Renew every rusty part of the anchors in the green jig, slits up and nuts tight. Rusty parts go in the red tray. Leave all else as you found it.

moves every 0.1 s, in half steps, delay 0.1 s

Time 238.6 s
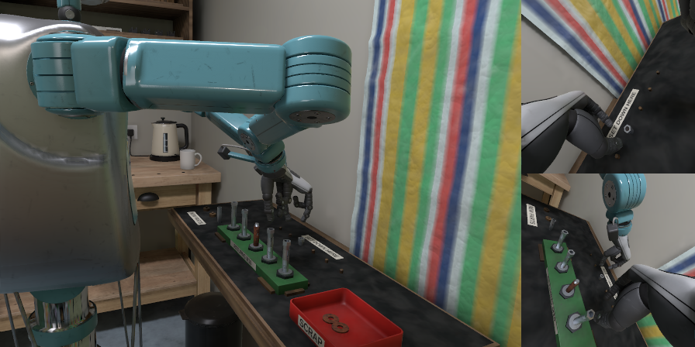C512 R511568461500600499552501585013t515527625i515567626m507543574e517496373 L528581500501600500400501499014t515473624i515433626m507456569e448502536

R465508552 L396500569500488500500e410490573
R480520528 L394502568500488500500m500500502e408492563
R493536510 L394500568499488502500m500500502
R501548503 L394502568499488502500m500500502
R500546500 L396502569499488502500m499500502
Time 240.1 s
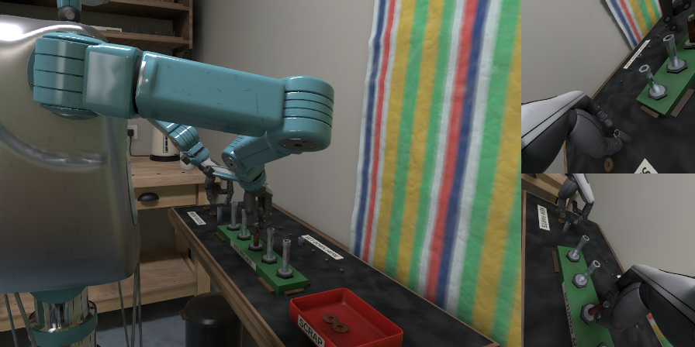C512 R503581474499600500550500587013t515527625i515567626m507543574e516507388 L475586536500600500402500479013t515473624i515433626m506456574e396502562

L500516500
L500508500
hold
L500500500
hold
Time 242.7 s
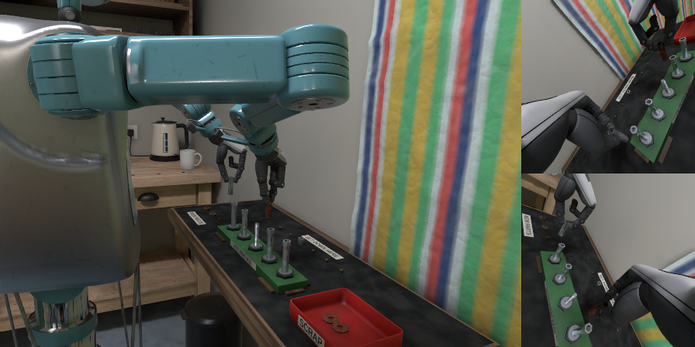C512 R511559460500600500557500582002t515534625i516557625m507544564e517492375 L487560510500600500400500496002t515466624i517443626m506456564e409490560

R563500390500520500500e476498388 L550500389500522500500e607496452
R563502390499520502500e469500394 L550502391500522500500e600500444
R563502390499522502500e462502399 L547508396498520499500e587506443
R562506392500522500500e456506408 L540516406498518499500e577512443
R562522392498520499500 L529522432499514497500e553518456
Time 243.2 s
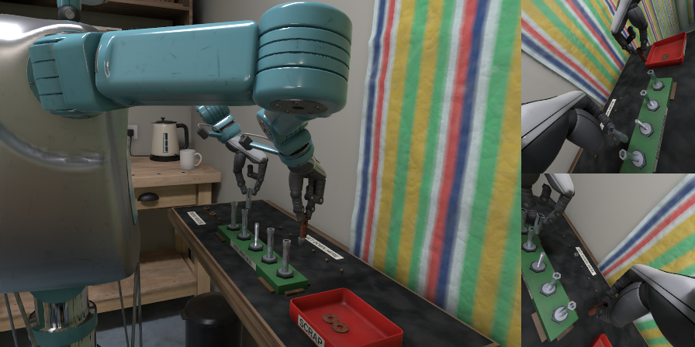C512 R528560431499600500572500569002t515534625i516557625m507545563e510492346 L500561482499600500401499515002t515467624i517443626m506456563e437489546

R565540391498520499500 L519526458499508497500e533520471
R565554391498520499500 L508522482
R562562392500522500500 L502514496500502500500
R561554396500520500500
R555544404500518500500t502511496i501490497 L499502502
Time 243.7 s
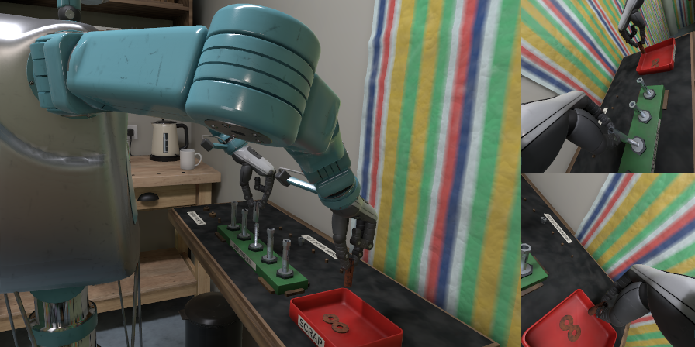C512 R546573400499600500585501553002t515534625i516557625m507545563e497498325 L503566474500600500402500521002t515467624i517443626m506456563e445493539

R542530427498514499500
R527518455498510499500 Lt503490497m500499499
R514506480
L500500500
R500500500
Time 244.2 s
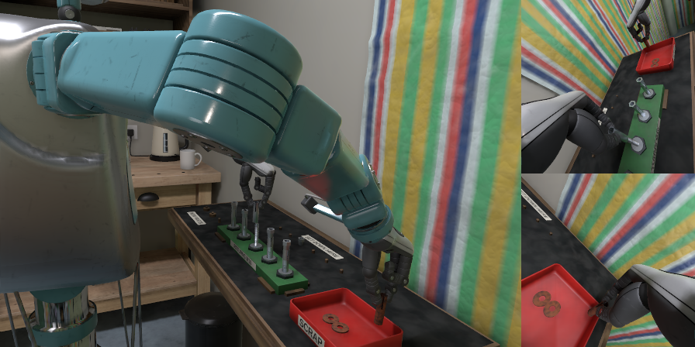C512 R553578388499600499588501547002t516535624i516558626m507545563e494499322 L503566474500600500402500520002t516467624i517443626m506455562e445493539

hold
hold
hold
R492498503 L504500502
R487500505500498500500 L506502501
R490506502 L504504500
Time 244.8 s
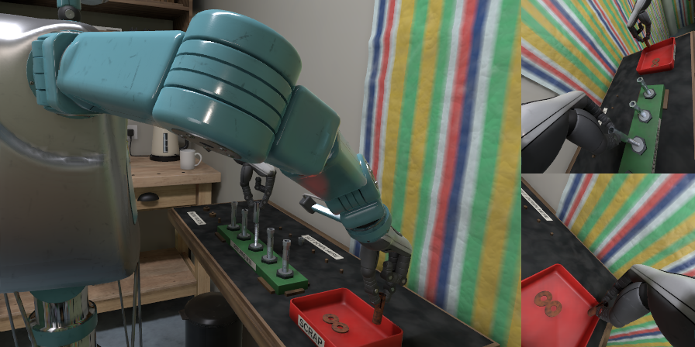C512 R552578389500600499588501547002t516535624i516558626m507545563e494499322 L504566474500600500402500520003t516467624i517443626m506455562e446493539

R496512500 L502506501
R498524499 L500510500
R499532502 L500512500
R500534500
R500532500
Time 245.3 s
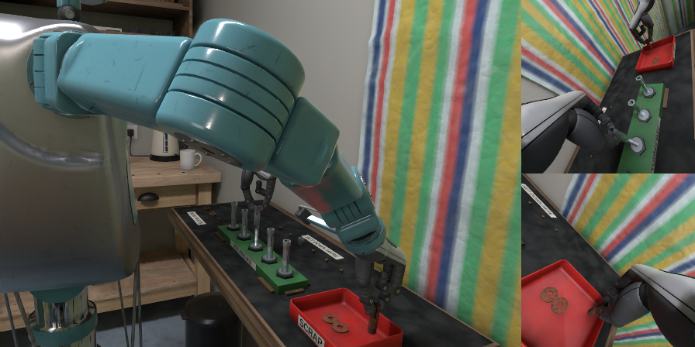C512 R551584389499600499588501547002t516535624i516558626m507545563e495501324 L504568474500600500402500520003t516467624i517443626m506455562e446495539

R500522500t500509498i502488496e507504508
R500512500e505500504
Re505496504
R500502500
hold
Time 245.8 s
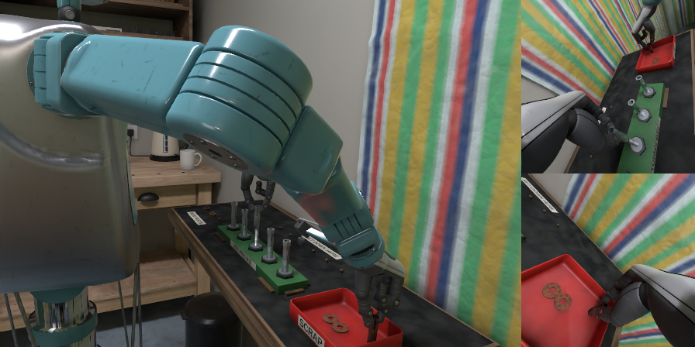C512 R551588389499600500588501547002t516534625i516557626m507545563e496501325 L504568474500600500402500520003t516467624i517443626m506455562e446495539

hold
L500512500
Rt501511496 L500526500
L497538501
L497542501
